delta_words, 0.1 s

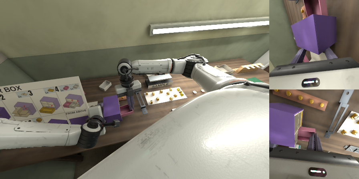R -19 490 273, 10 96 -25, 94 0 34, 2. L -190 498 258, -17 69 70, 16 72 -68, 70. Base. Camera 552, 0 76 65, 100 0 0

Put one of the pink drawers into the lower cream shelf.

R left 5 near 7 cw 3 tipleft 1 close 2 L right 1 down 2 near 1 tipaway 0 close 1 B500500500
